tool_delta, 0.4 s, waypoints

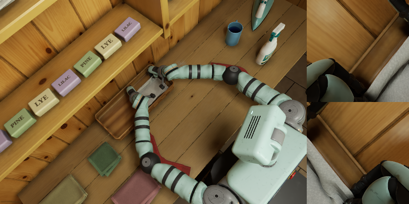R -148 1175 673, -20 97 15, -79 -25 56, 0, tips 13 27 104, 18 41 105, 4 39 105. L -256 1175 563, -15 97 20, 58 25 -77, 0, tips 13 -25 104, 18 -39 104, 4 -38 105. Base. Camera 2059, -11 91 39, 99 12 0

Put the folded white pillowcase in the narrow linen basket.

R500499500500500500504t500499500i500510501m499512501 L500500500500500500502t500499500i501487503m499488501 B500500500
